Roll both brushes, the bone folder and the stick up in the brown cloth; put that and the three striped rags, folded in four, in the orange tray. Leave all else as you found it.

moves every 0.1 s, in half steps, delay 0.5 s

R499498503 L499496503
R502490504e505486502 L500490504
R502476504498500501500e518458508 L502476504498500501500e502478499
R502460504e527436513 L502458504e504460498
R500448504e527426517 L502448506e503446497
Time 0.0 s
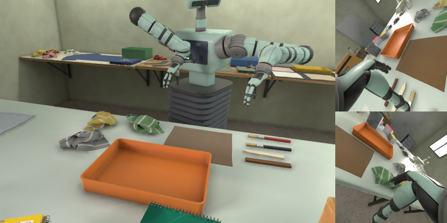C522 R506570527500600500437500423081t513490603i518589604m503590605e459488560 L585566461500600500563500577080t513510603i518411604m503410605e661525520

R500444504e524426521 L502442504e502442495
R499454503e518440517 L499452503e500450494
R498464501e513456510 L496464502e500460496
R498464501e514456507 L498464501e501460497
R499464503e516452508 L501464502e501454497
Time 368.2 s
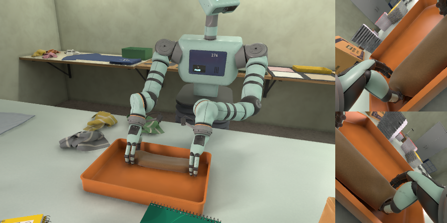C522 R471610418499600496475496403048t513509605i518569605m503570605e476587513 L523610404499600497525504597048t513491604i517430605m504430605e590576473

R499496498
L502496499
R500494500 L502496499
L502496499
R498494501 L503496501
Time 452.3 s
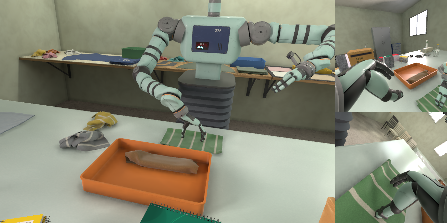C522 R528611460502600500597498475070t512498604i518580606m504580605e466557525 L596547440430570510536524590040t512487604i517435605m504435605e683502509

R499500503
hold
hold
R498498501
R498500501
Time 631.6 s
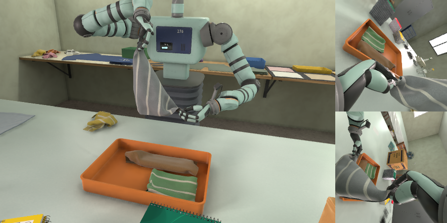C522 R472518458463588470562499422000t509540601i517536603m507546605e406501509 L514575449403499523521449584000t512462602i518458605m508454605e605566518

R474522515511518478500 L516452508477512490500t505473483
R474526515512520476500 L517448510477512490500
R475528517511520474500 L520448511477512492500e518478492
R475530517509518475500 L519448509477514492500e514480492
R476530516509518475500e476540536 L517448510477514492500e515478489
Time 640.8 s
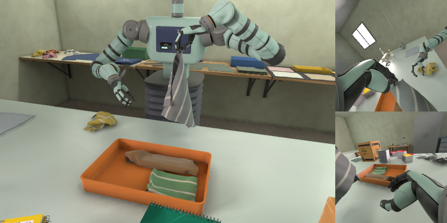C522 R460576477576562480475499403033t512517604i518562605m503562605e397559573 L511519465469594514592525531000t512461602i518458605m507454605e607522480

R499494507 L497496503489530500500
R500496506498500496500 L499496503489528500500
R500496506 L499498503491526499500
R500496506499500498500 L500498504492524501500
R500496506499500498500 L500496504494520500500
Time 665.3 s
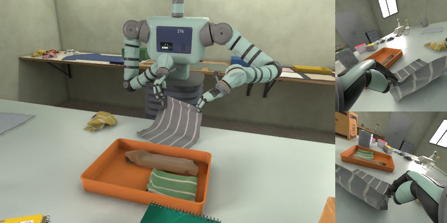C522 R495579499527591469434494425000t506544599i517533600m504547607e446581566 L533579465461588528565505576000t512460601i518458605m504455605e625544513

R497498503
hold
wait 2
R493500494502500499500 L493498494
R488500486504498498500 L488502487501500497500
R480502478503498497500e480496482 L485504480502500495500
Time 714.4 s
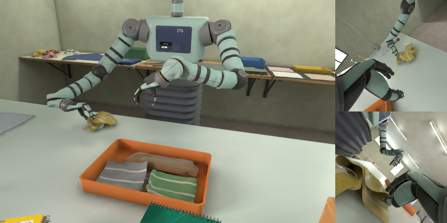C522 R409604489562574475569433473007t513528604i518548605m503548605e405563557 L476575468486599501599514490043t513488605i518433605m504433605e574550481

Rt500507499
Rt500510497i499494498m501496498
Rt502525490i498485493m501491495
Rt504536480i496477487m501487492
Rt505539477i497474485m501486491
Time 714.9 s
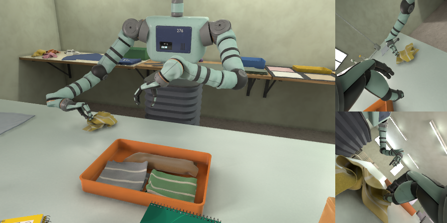C522 R408604489562574475569433473000t513531605i518543606m503540606e405563557 L476575468486599501599514490043t513488605i518433605m504433605e574550481

hold
hold
hold
hold
hold
hold
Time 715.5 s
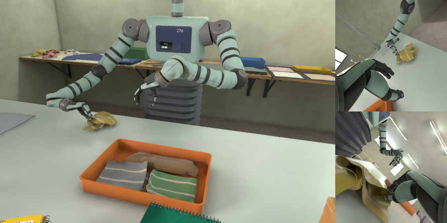C522 R408604489562574475569433473000t513535605i518542605m504538606e405563557 L476575468486599501599514490043t513488605i518433605m504433605e574550481

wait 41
R503482503502502504500 L507490501503496501500t500496500i500505500m500505500
R505468502503504507500 L513484499507490501500t500489498i500506499m500503499
R506456504502508510500 L518480497510486503500t500497500i500502500m500502500
R506446504504512509500 L524476495512482504500t500494499i500504499m500503499
R509438505504512509500 L526470494514480503500t500502500i500500501m500501500
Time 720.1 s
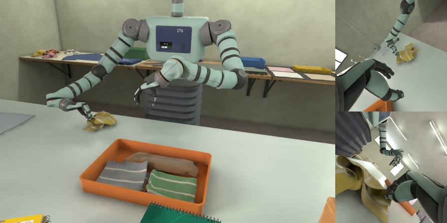C522 R408604489562574475569433473000t513536605i518541605m503538605e405563557 L476575468486599501599514490043t513488605i518433605m504433605e574550481

R510434504505514511500 L527470493514478503500t500502500m500501500e526498505
R510434503506516510500 L529470492515478505500
R511434500506514508500 L531470492516478507500
R513434499507516506500 L530470494516478507500
R514434498506518504500e494494518 L530472494515480505500
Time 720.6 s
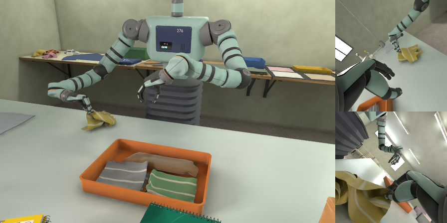C522 R409594489554580474572440466000t513536605i518542605m503538605e404563566 L480571467484598508599516503031t513482604i518438605m504437605e578549481

R518432497506520504500 L534472493516480507500
R524428495507522501500 L536470494516478508500
R527428493507524501500 L539470495517478510500
R530428490507526501500 L539468495517478510500
R534428488507528501500e483484496 L537470496517478510500
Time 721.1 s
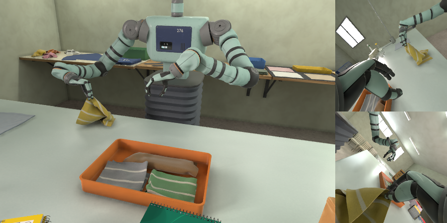C522 R411576489542586472571449451000t513536605i518542605m503538605e400561576 L488563465476596518595518526034t513484604i518437606m504437605e587547483

R536432487506528500500e483484490 L535472496515480511500
R536440487506528500500e481480484 L533474495513480510500
R538446487506526500500e480476478 L531476496513482510500
R541452485506526500500e482476471 L527478498511482511500
R543456484506526500500e484478461 L523480497509482511500
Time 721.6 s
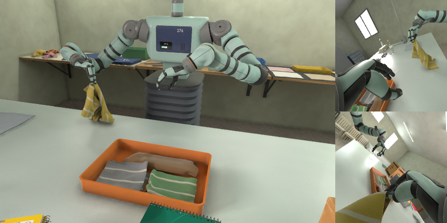C522 R418557486533589470559455433000t513536605i518542605m503538605e396557580 L497555464464589526585520548034t513484604i518437606m504437605e597545486

R550460479506526498500 L520482496507484512500
R557462475506528498500 L520482496507484512500
R562464472506530498500 L520482496508482514500
R567464473504532498500t505535478e503472402 L520482496508482514500e511518526
R568464472504530498500e515472390 L518482497505484513500
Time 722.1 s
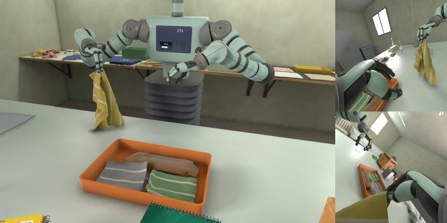C522 R428543482524592468540461417000t513536605i518542605m503537605e391551575 L505549462450582529572521566034t513484604i518437606m504437605e606544492

R568466470504530498500e524466386 L516484498505484513500
R566468471504528498500 L514484498505484513500
R562472472503526497500 L513486499505486511500
R555476477503524497500 L512488497504488509500
R548482480504520498500 L508490499504490509500
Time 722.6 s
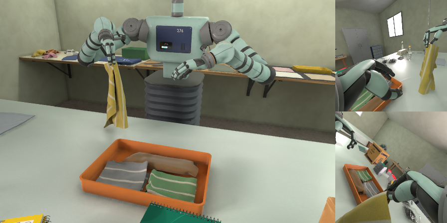C522 R444534474517593468515465407000t513536605i518542605m504537605e388543554 L510544460436573525558524578034t513484604i518437606m504437605e611547498

R537486485502514499500 L504492500503492507500
R524488490499510498500 L503494501502494504500
R512492497
R503496501 L499496503
L499496503498500501500
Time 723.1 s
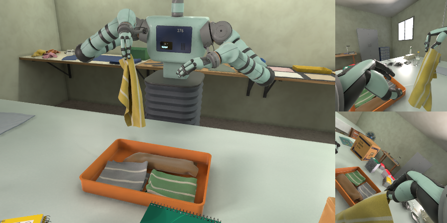C522 R461527466510594468491469406000t513537604i518542606m503537605e397532526 L513540459426564519544526586034t513484604i518437606m504437605e614550504

hold
hold
hold
hold
L499498503
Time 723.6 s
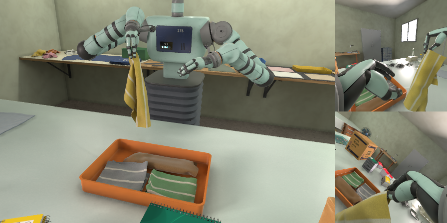C522 R466526463508594467485469406000t513537604i518542606m503538605e403528517 L514540459423562517540526588034t513484604i518437606m504437605e614552506

R498498505 L497498503
hold
R497496503
hold
hold
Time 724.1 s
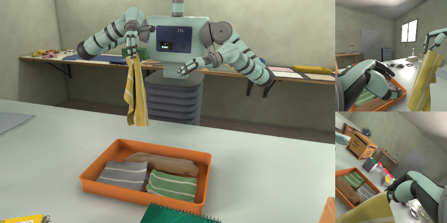C522 R466526463509594467485469406000t513537604i518542606m503538605e403528518 L514540459423562517540526588034t513484604i518437606m504437605e614552506

hold
hold
hold
hold
hold
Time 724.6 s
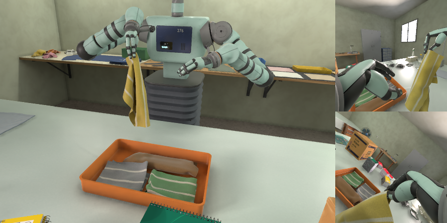C522 R465526464509594467485469406000t513537604i518542606m503538605e403528518 L513540459423562517540526588034t513484604i518437606m504437605e614552506

hold
hold
hold
hold
hold
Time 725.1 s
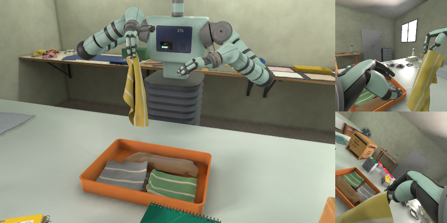C522 R465526464509594467485469406000t513537604i518542606m503538605e403528518 L513540459423562517540526588034t513484604i518437606m504437605e614552506

hold
hold
hold
hold
hold
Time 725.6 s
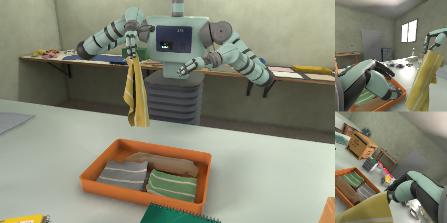C522 R465526464509594467485469406000t513537604i518542606m503538605e403528518 L513540459423562517540526588034t513484604i518437606m504437605e614552506

hold
hold
hold
hold
hold
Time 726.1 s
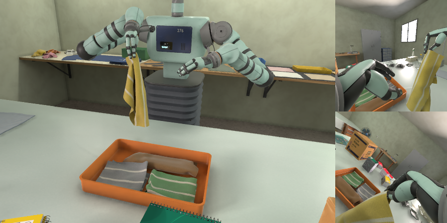C522 R465526464509594467485469406000t513537604i518542606m503538605e403528518 L513540459423562517540526588034t513484604i518437606m504437605e614552506

hold
hold
hold
hold
hold
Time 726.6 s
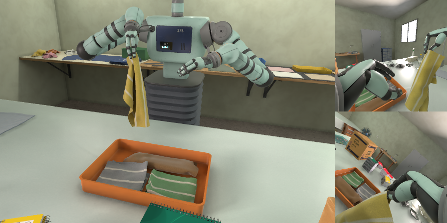C522 R465526464509594467485469406000t513537604i518542606m503538605e403528518 L513540459423562517540526588034t513484604i518437606m504437605e614552506

hold
hold
hold
hold
hold
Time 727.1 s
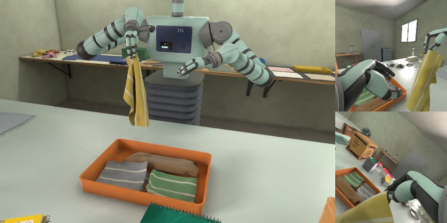C522 R465526464509594467485469406000t513537604i518542606m503538605e403528518 L513540459423562517540526588034t513484604i518437606m504437605e614552506

hold
hold
hold
hold
hold
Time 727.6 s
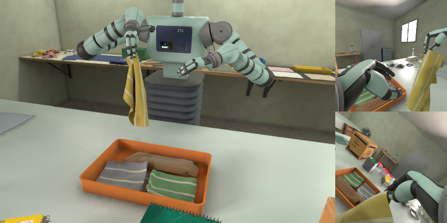C522 R465526464509594467485469406000t513537604i518542606m503538605e403528518 L513540459423562517540526588034t513484604i518437606m504437605e614552506

hold
R502496504502496499500 L500496500500502500500t500499500i500501499
R503496503502492499500 L502494499m500501500
R503498501502488499500 L501494497502502499500
R503498503503484501500 L501494497503504501500
R504496505503482501500 L502492495503504501500
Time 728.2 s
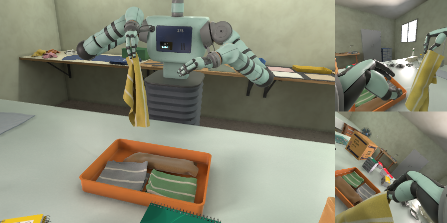C522 R465526464509594467485469406000t513537604i518542606m503538605e403528518 L513540459423562517540526588034t513484604i518437606m504437605e614552506

R504494505504480498500e500514506 L502492495503504501500
R505496502504478498500 L502492495502506499500
R505496502504478500500 L501492493502506499500
R505496502504476500500 L501492493503506501500
R508496503504474500500 L503492492503508501500
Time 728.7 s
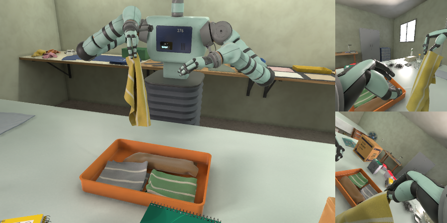C522 R466526464512595471495471404000t513537604i518542606m503538605e402529519 L514539458423561520542525587032t513483604i518439605m504438605e614550505

R508496503504472500500 L503490492503508501500
R508496503504472500500 L501490493503506501500
R508496503504472500500 L501490493503508501500
R508496503504472500500 L501490491503508501500
R510496503504472500500e510506494 L503490490502508499500
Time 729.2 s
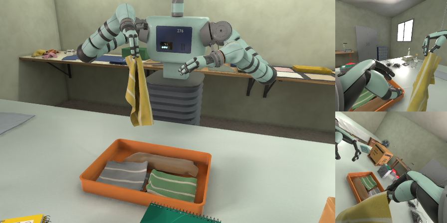C522 R468525464518596478516475405000t512537604i518542605m503538606e401532521 L515538455424560526547523585032t513483604i518439605m504438605e615548502

R510496504505472502500e512504493 L503490490504508498500
R510496504505472502500e511500491 L501490491504508500500
R510496503504472500500 L501490493503508501500
R510496503503472501500 L501490493503506501500
R509496505503474503500 L499490492503506501500
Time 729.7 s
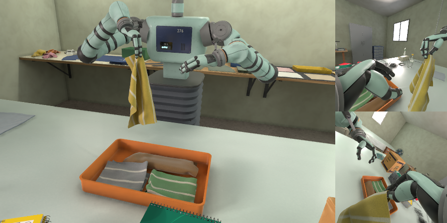C522 R471525465521597488542480411000t512538604i518542605m503538606e402533521 L515536453426559533553521582032t513483604i518439605m504438605e614545499

R509498505503476503500 L499490492503508501500
R510496503501476502500 L499490492502508499500
R510496503501476502500 L498490494502508499500
R509498505500478504500 L498492494503506501500
R509498505500478504500 L497490493503506501500
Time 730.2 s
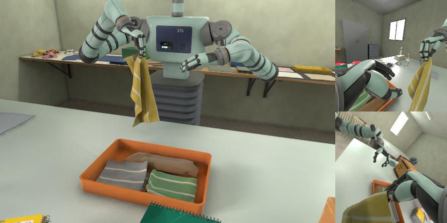C522 R474525465522598497564484425000t512538604i518541605m503539606e404533518 L516534450429557540559519578032t513483604i518439605m504438605e612543495

R510496504499476503500e517498484 L495490493502508499500
R510496504500474504500e519498483 L497490493502508499500
R512496504500474504500 L497490493504508500500
R513496505500472504500 L497488493504508498500
R511498506500470506500 L497488493502508499500
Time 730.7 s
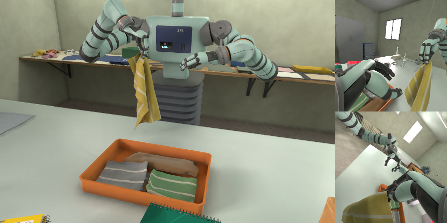C522 R476525466518598503579487441000t512538604i518541605m503539606e407531515 L515532447432556547565517574032t513483604i518439605m504438605e609541492

R513496505500470506500t506532479 L497488493503508501500
R513498505500470506500 L494490492503508501500
R512496504500470506500 L494490492502510499500
R512496504502470506500 L497488493504510498500
R513498505502470506500 L497488493504508498500
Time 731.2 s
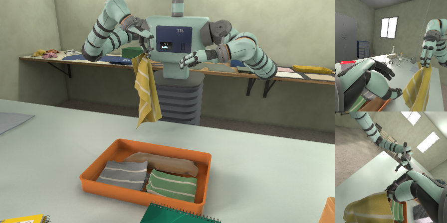C522 R479525466514599507591490460000t512539604i518541605m503540606e411529511 L515530445436555553570515570032t513483604i518439605m504438605e606539487

R513498505500472506500 L495488493502508499500
R513496505500472504500e527486482 L495490493502508499500
R511496506500472504500e526488485 L497490493502508499500
R511496506500474506500 L497490493502508499500
R511498506500474506500 L495490493502508499500
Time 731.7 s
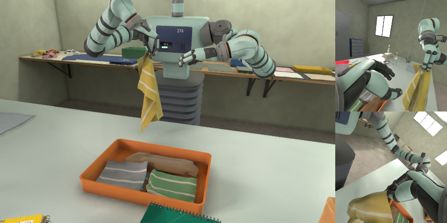C522 R483525467505599511600496491000t512539603i518542605m503540606e416523506 L514527442441553561577512563032t513483604i518439605m504438605e602536482

R509498505500476504500 L495490493502506499500
R509496505500478504500 L496492495502506499500
R509496505500480504500 L497492497502506499500
R508496503500482504500 L497492497502504499500
R506496504499486503500 L497492497502504499500
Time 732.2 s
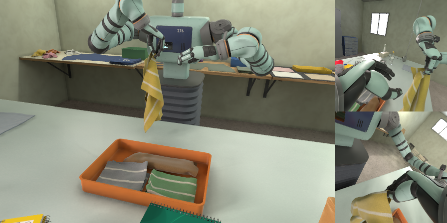C522 R486525468496599512598502518000t512539603i518541605m503540607e422518502 L513525439447552567582510557032t513483604i518439605m504438605e597533478

R504498505499488503500 L497494499502504499500
R502498506501490502500 L496494500
R502496506501492502500 L496494502500502500500
hold
L499496503
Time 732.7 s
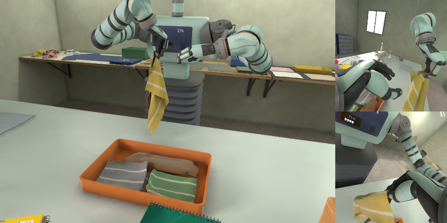C522 R489525468490599511593506536000t511539603i518541605m503541607e427513499 L513524437451550571585509553032t513483604i518439605m504438605e593530475

hold
hold
hold
hold
R499498503
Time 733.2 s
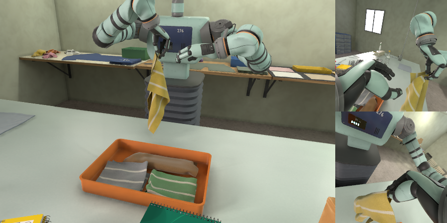C522 R490525469487599510590507542000t511539603i518541605m503541607e429511498 L513523437452550573586508551032t513483604i518439605m504438605e592529474

hold
hold
hold
hold
hold
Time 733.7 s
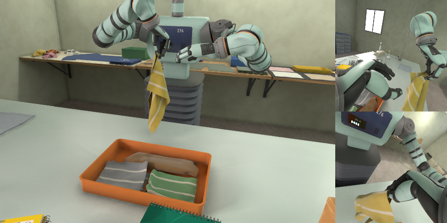C522 R490525469488599510590507542000t511539603i518541605m503541607e429511498 L513523437452550572586508551032t513483604i518439605m504438605e592529474

hold
hold
hold
hold
hold
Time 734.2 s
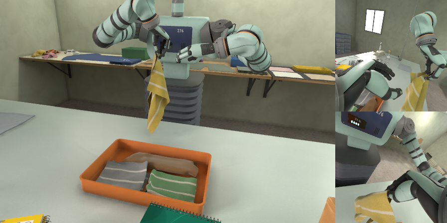C522 R490525469488599510590507542000t511539603i518541605m503541607e429511498 L513523437452550572586508551032t513483604i518439605m504438605e592529474

hold
hold
L489492505497506499500t500498500i500501500m500502500
L479488507496510495500t500496500i500502500m500501500
L468486507495514493500t501484497i499509499m500505499
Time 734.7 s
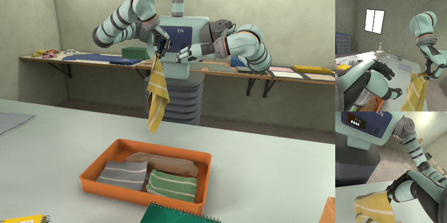C522 R490525469488599510590507542000t511539603i518541605m503541607e429511498 L513523437452550572586508551032t513483604i518439605m504438605e592529474

L463484509492518492500t500498500i500501500m500501500
L459484510491520493500t501488497i500508498m500505499
L457486511491520493500t499507502i500497501m500499501
L456488514492520492500t499507501
L459492515492520492500
L459498521491520495500i500498500
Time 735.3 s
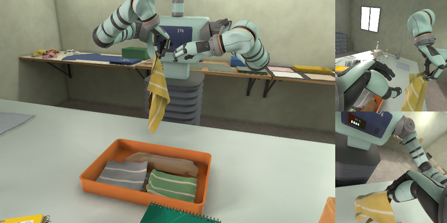C522 R490525469487599510590507542000t511539603i518541605m503541607e429511498 L509522437459553574589507544024t513478604i518442605m504440605e587526471

L458502530491520495500
L459506536491518495500
L461508538492516497500
L470506532495514498500
L480504525495510498500
